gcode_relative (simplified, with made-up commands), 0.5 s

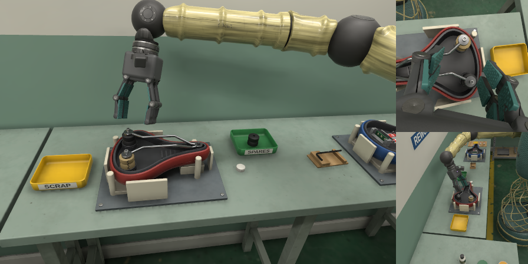R 670 343 168, -40 26 -88, 53 85 0, 66. Camera 87 383 511, 78 -27 -56, -30 -95 5

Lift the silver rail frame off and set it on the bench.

G91 G1 X-10.9 Y-35.9 Z-1.1 A7.5 B11.5 C-42.7 S66.0
